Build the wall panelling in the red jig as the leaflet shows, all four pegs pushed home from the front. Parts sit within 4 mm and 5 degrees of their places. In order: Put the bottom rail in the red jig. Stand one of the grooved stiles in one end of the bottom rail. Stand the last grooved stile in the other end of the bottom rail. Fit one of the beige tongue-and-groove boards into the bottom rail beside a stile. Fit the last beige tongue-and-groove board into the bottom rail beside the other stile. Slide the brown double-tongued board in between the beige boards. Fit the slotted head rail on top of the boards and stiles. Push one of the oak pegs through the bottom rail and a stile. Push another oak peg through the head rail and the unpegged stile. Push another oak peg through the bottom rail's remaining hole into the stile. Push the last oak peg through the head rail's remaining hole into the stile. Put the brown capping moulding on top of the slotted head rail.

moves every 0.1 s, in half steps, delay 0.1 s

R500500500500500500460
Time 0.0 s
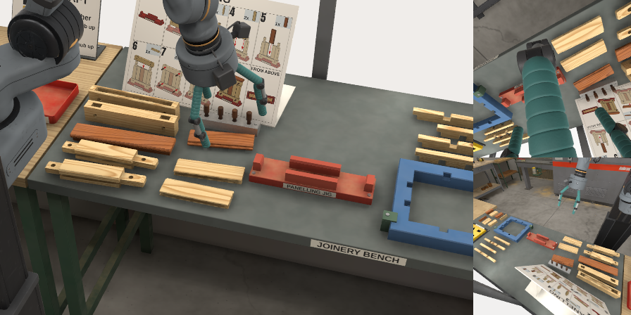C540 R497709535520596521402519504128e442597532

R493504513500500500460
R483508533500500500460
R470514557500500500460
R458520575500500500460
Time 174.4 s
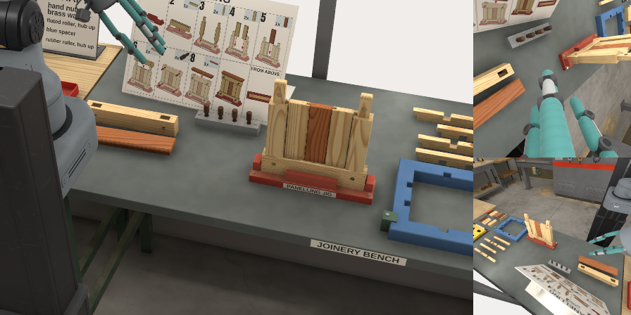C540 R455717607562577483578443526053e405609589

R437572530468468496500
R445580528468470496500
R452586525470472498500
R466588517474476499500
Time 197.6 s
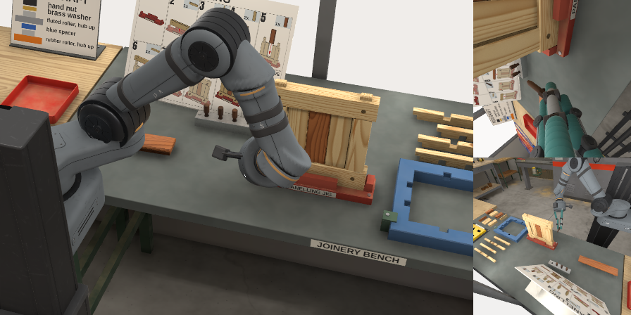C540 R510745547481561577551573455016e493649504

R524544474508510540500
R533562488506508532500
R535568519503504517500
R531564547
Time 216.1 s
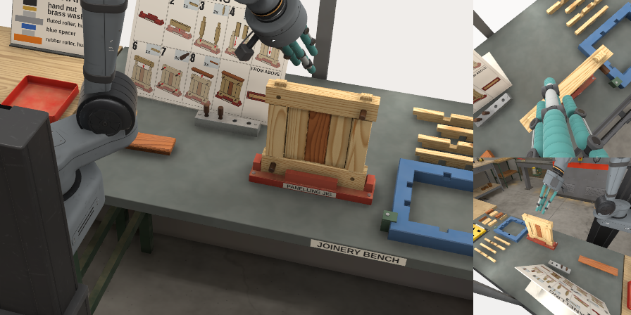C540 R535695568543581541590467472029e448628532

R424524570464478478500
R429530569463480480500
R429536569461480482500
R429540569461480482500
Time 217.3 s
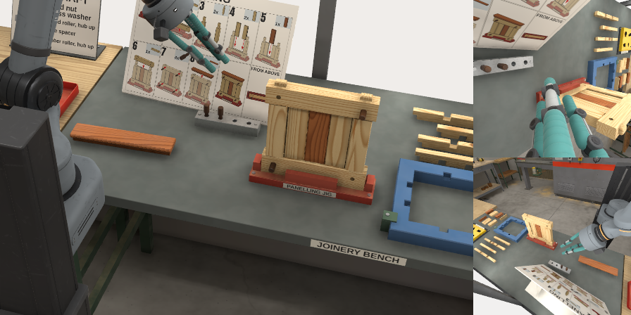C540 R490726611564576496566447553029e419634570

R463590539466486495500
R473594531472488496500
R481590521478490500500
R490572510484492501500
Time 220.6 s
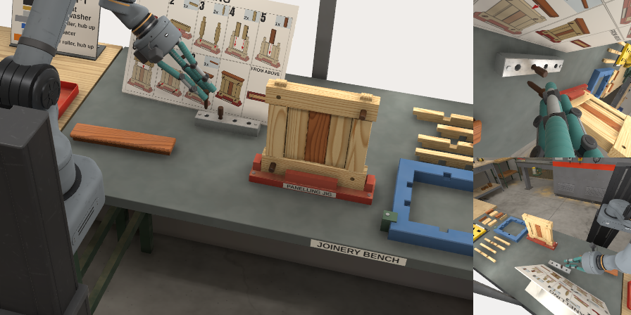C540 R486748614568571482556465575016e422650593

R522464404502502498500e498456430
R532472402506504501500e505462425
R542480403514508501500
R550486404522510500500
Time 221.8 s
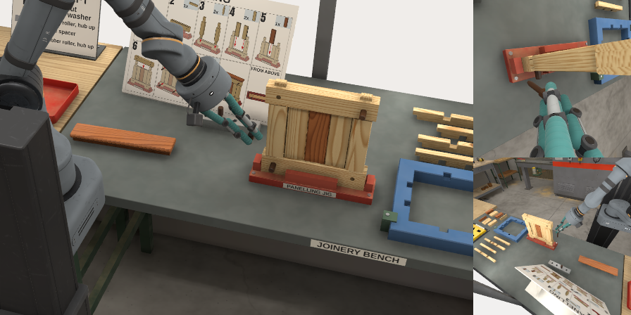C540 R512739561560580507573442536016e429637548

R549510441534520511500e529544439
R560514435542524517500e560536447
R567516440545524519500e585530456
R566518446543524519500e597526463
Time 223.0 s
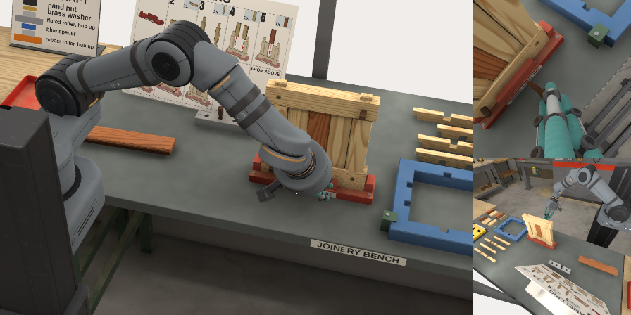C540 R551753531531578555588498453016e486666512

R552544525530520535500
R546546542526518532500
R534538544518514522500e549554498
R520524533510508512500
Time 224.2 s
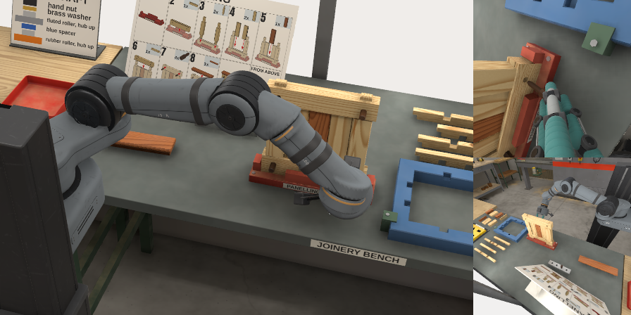C540 R564765541518571569575536444016e504681509

R503502513
R502500513
R502500511
R502500509
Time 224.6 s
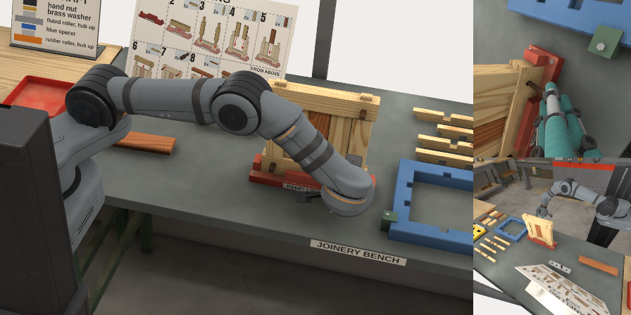C540 R564765543518570569575536444016e505681510

R504500511
R504500511
R504500511
R504500511
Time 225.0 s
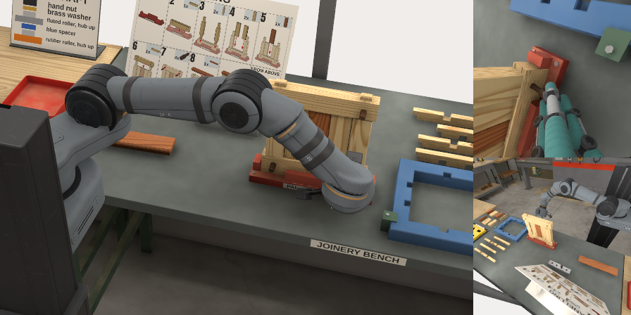C540 R565765546518570569575536444016e505681511

R504500511
R502500511
R502500511
R502500511
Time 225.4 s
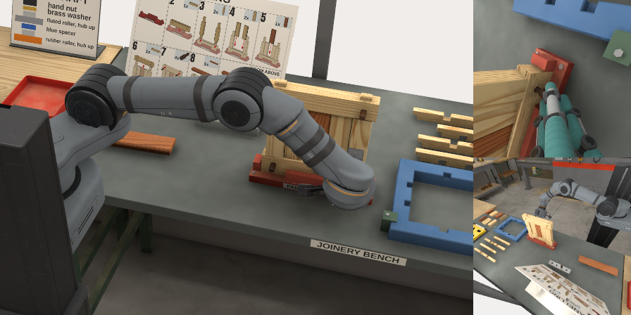C540 R566765548518570569575536444016e505681513

R504500511
R504500511
R504500511
R502500511
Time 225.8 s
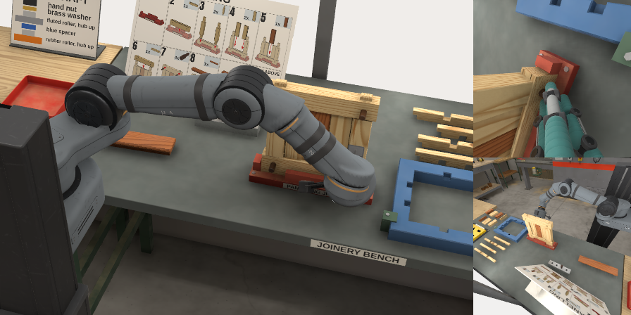C540 R566765550518570569575536444016e506682514

R500500500
hold
hold
hold
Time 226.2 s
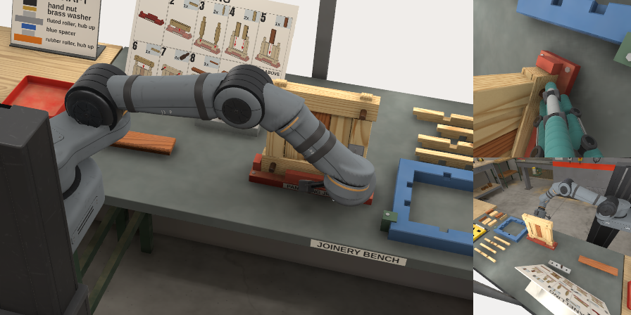C540 R566765551518570569575536444016e506681514

hold
hold
R500500500500500500513
hold
hold
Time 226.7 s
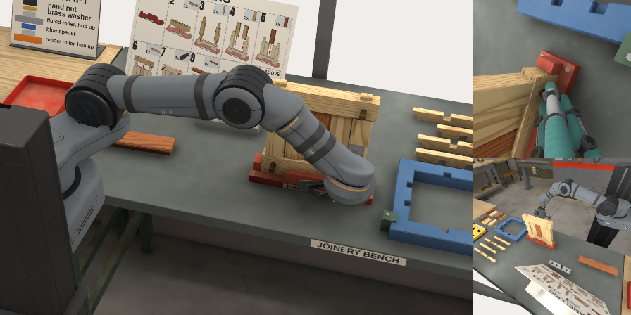C540 R566765551518570569575536444018e506681514

hold
hold
hold
R496486481
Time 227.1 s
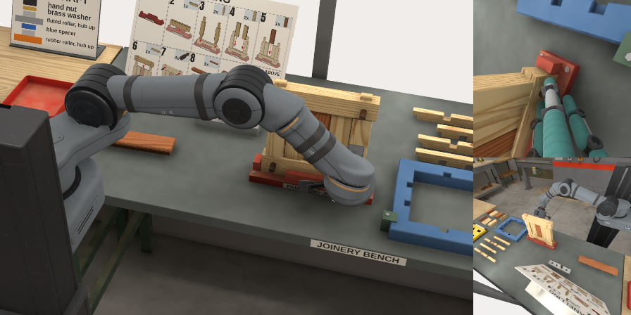C540 R566765551518570569575536444029e506681514

R490470461
R482448447502504502500
R478428447503506507500
R473414454502508509500
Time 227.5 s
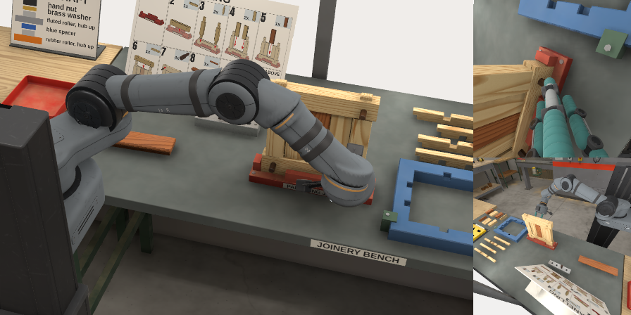C540 R564757542519570569573537442029e503676510

R467408461503510513500
R459406471505514515500e461438492
R451406482505516517500
R441412498506518522500
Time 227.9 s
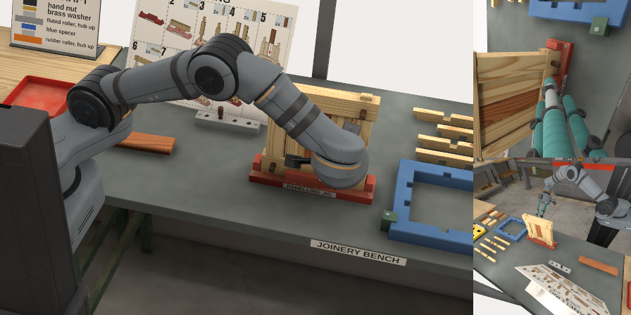C540 R556737534519570568563545437029e496661507

R434416511507522524500
R428426524509524526500
R423434537509526528500
R421446549509526528500
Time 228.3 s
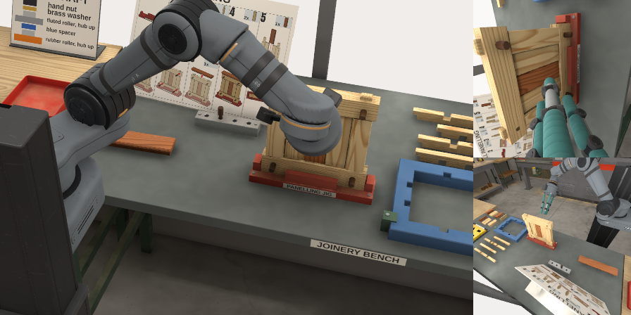C540 R539718538519571568539558429029e478642514

R419458559509526528500
R419470565507524528500
R422480572507524526500
R425490579507522524500
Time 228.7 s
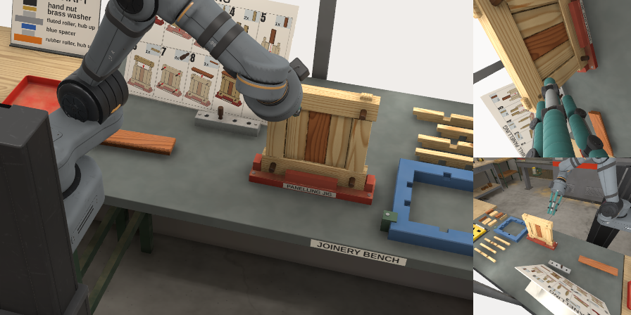C540 R524711549519571568515566426029e464634523

R428500581507520524500
R434512584506518522500
R438522585505516517500
R444530584503512513500
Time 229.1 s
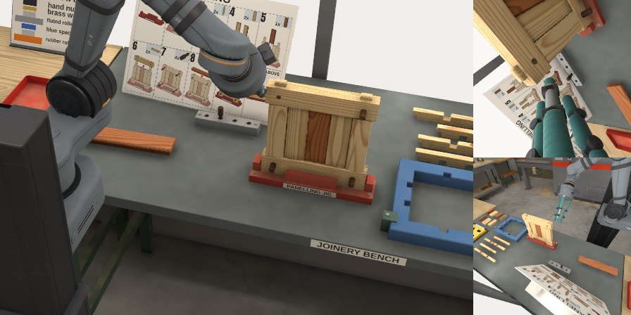C540 R509712567519571568492570429029e449629534

R450538584504510511500
R456548583502508509500e476508530
R463556582e490516529
R469562579
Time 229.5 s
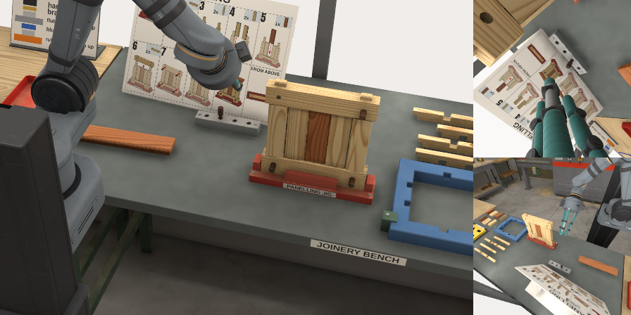C540 R498721586519571568482571432029e441629541

R477568575500500500500
R486576571
R490580567
R496582560
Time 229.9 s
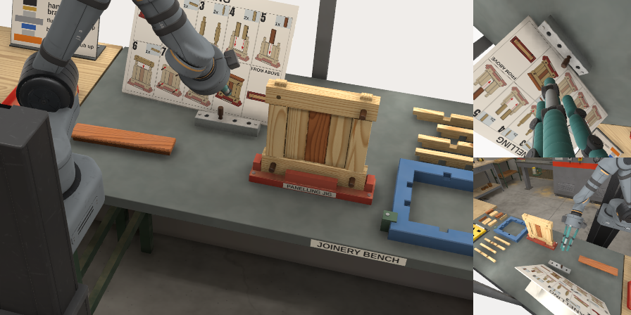C540 R493739604518571568482570431029e448637550

R501578553
R506560538
R507540526
R506520511
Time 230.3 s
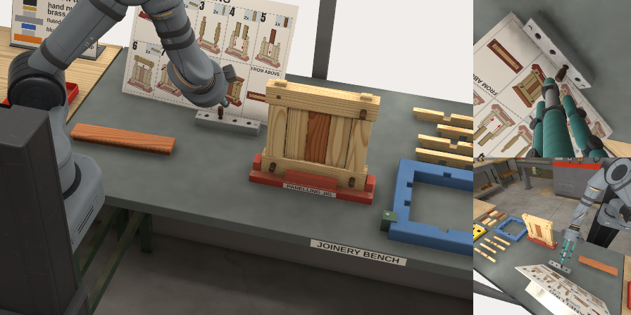C540 R493753613518571568482570431029e455647557

R503506505
hold
hold
hold
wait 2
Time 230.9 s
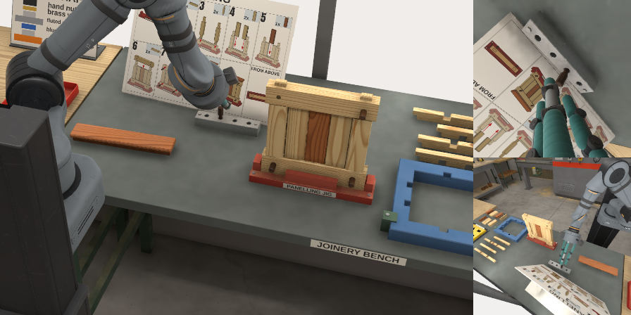C540 R493754613518571568482571431029e456648557

R502498498
hold
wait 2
R500510510500500502500e496512507
R500520518e505520513
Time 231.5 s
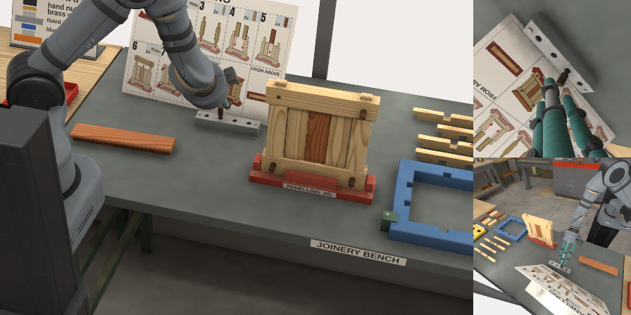C540 R494754613518571568482571431029e456648557

R500526518502500502500e516524513
R502528511e513524509
R501526506500500500500
R501520504
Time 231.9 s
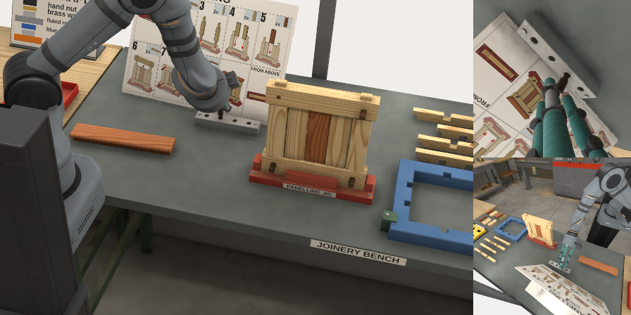C540 R494760617517571568481571432029e459654560

R500514502
hold
hold
R500498500500500500485
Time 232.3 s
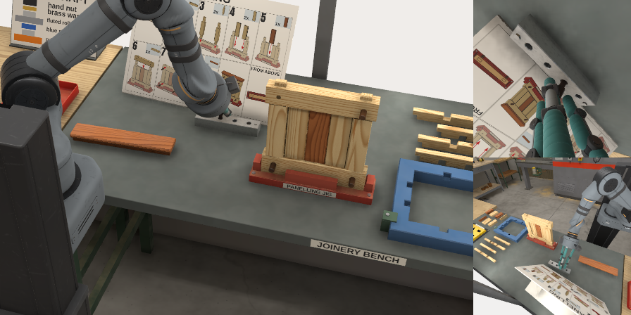C540 R494762617517571568481570432029e459655560

hold
hold
hold
hold
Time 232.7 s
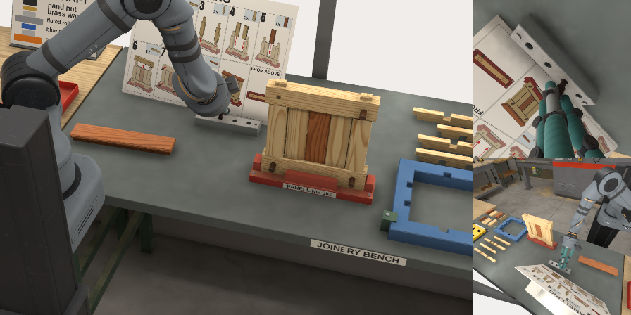C540 R494762617517571568481570432017e459655560

hold
R500498500
R500480500
R500460500
R500452500
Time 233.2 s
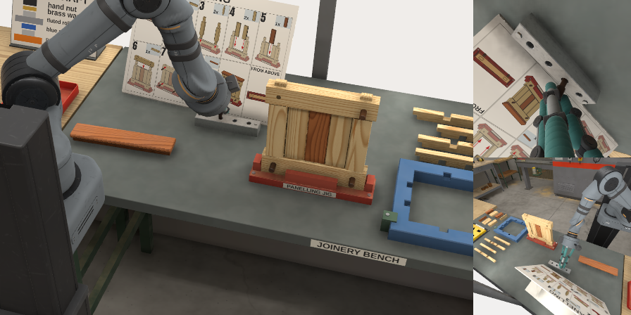C540 R494760617517571568481571432016e459653560

R500456500
R500474500
R500492500
hold
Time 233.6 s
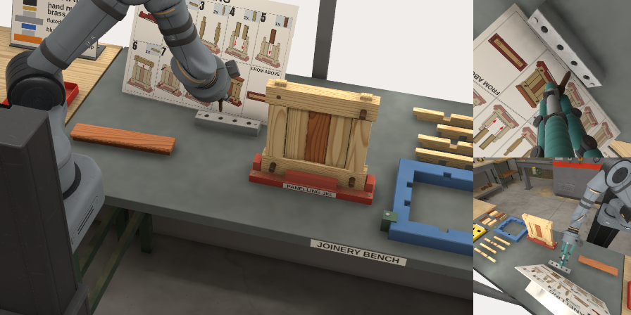C540 R494751617518571568481570432016e455647559

hold
hold
hold
R496494479497492493500
R491488453495484485500
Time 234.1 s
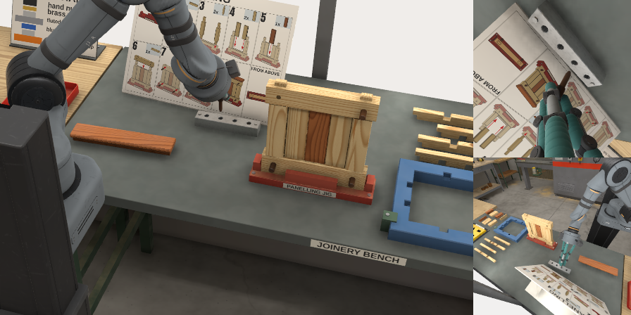C540 R494751617517571568482570431016e455647559

R492482429495476474500
R494480417492468468500
R499478416491462465500e485482446
R502478421489462465500
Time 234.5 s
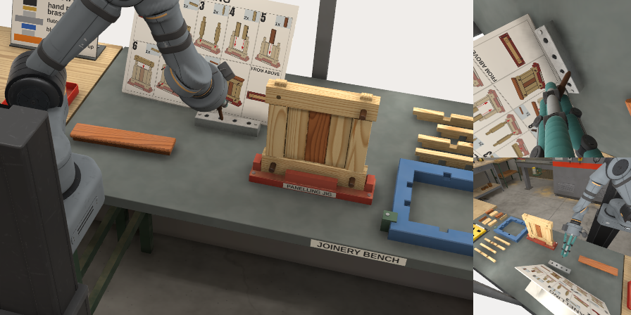C540 R492747601518570569511568427016e452643550

R505478425489462465500
R506480430489462465500
R510480433489462465500
R511478435489462465500
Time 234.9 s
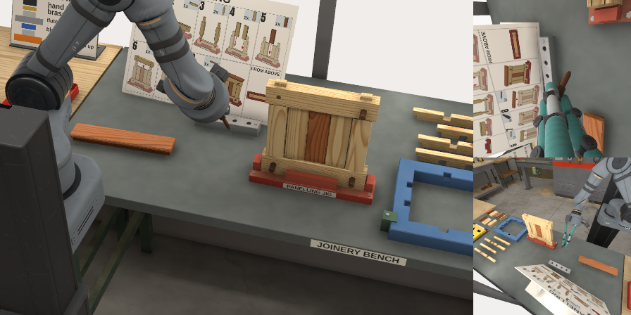C540 R494741583518571569552552433016e449639538

R513480437489462465500
R514480440489464463500
R514480444491464465500
R515478446491464465500
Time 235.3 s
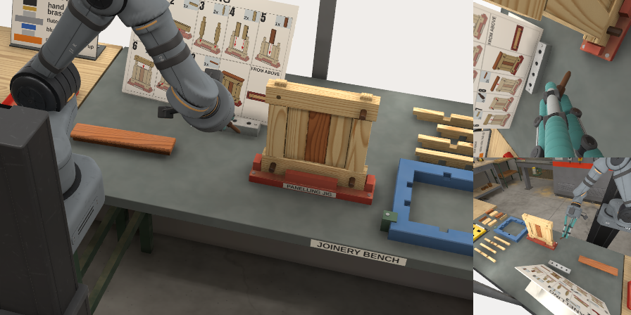C540 R496737572518571568578532446016e449638534

R517480448491462465500
R516480452489462465500
R516482454489464465500
R516480454491464463500
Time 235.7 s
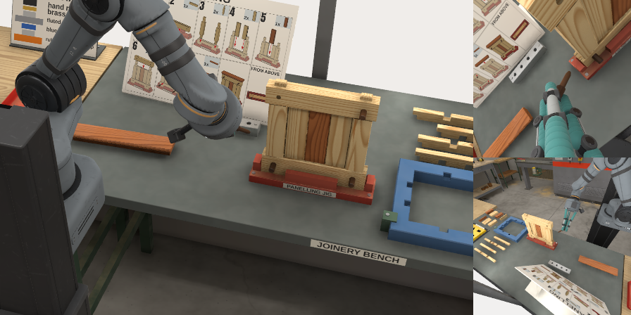C540 R500733560517571568595505470016e449638529

R517480457491464463500e502510480
R519480459491464465500e502512482
R518482463491464465500
R521482466489464463500
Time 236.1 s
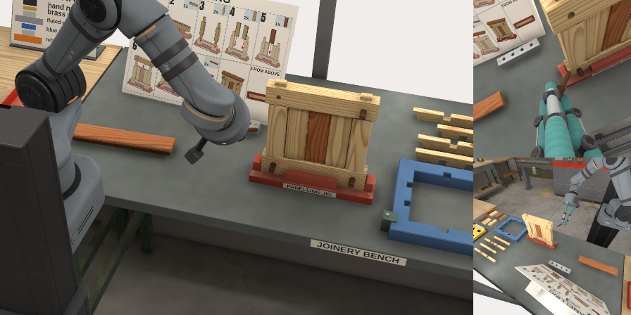C540 R504728550518571568597474502016e450640524

R522482470489464463500
R520482473491464465500
R521484476491464465500
R522484480491464463500
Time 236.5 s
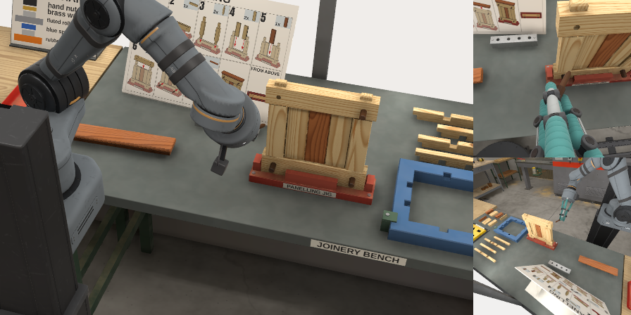C540 R509724544518571568581451530016e453642521

R523484486491464463500
R524484491491464465500
R527486499489464465500
R526488511491464463500
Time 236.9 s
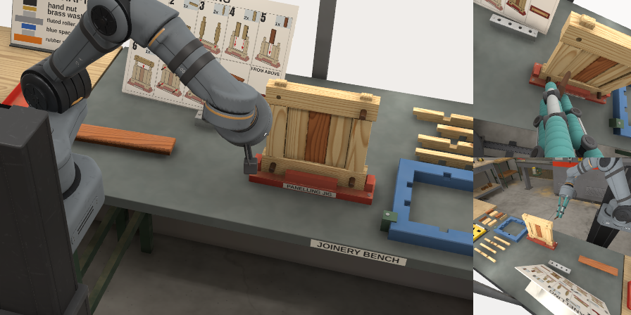C540 R514721542518571568553435554016e456644520

R527490530491464465500
R526492540492468468500
R524496544495476474500
R517500538495486483500
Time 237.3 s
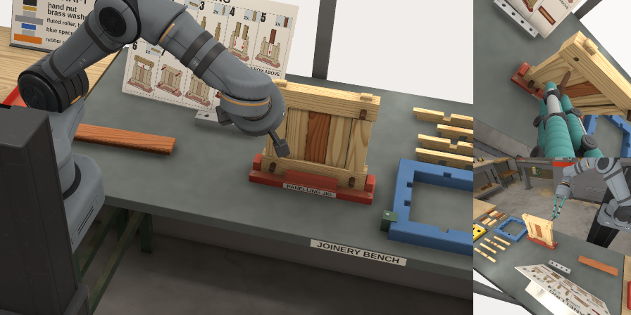C540 R519719548518571569525429566016e457645523

R508500520498494491500
hold
R500500500
hold
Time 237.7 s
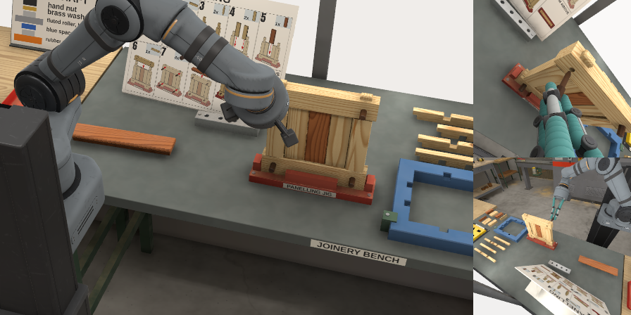C540 R521719552518571568518429568016e457646525

hold
R502500502500500502500
R505500507
R506502511
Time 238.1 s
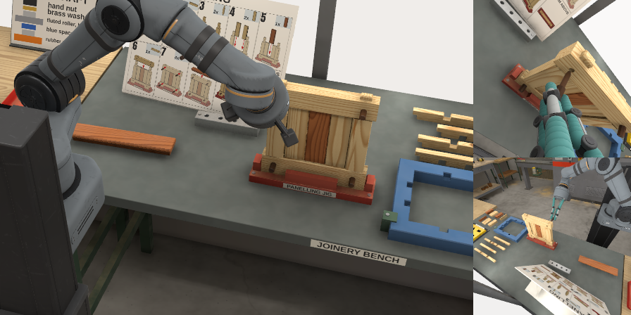C540 R521719553518571568518429568016e457646525

R504502511
R502500511
R502500511
R504500511
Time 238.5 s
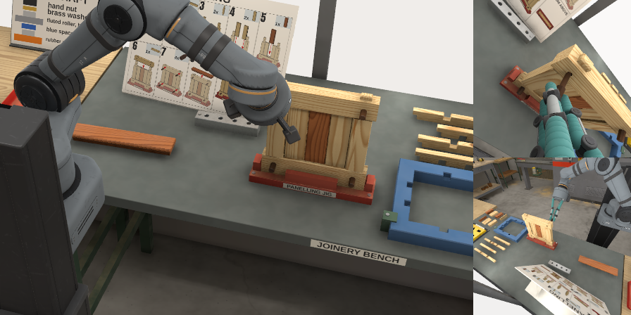C540 R522719555518571568518429568016e458646526

R504500511
R504500511
R502500511
R502500511
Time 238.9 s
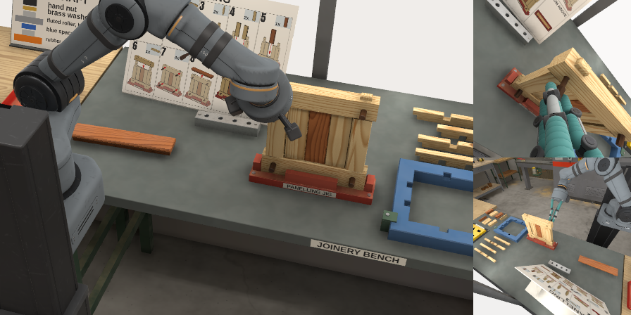C540 R522719558518571568518429568016e458646528

R503500513
R504500511500500502500
R502498511
R502498511
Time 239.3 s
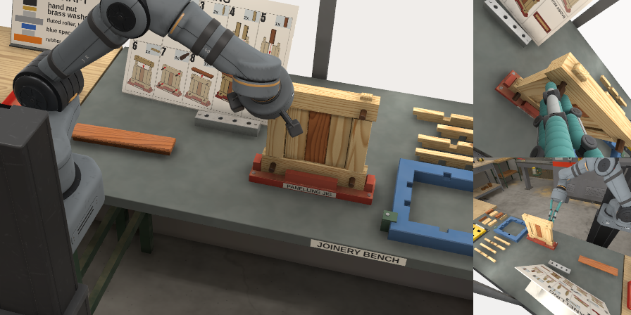C540 R523719560517571568519430569016e459646529

R502500511498500500500
R504500511496500501500
R504498511496500501500
R504498509496500501500
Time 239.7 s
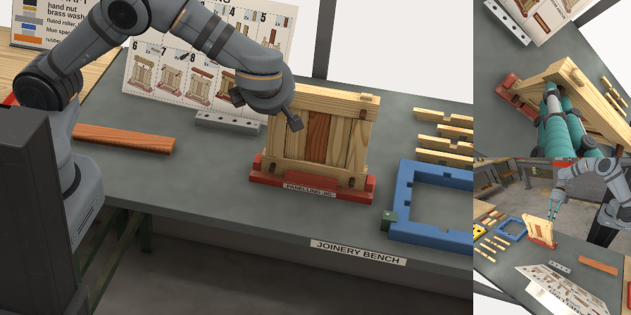C540 R524719563517573566519432570016e459645531

R502498511496500501500
R502498509
hold
hold
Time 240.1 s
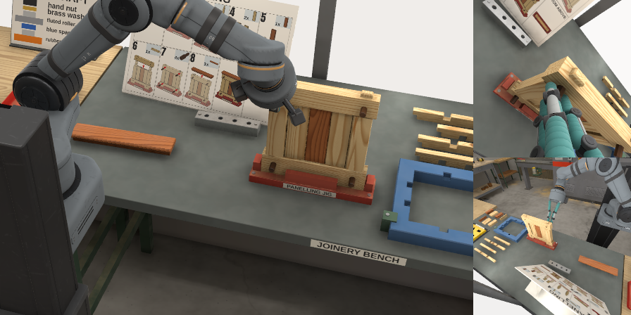C540 R524719564516574565520433572016e458645532

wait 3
R500502500
hold
hold
R499502496502500498500
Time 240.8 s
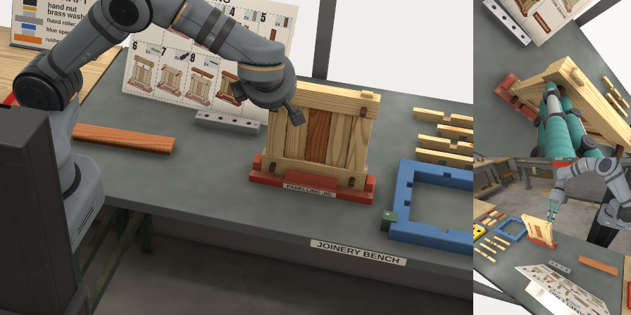C540 R524719564516574565520433572016e459645532

R498502491505500497500
R496502489507500497500
R498502491506500499513
hold
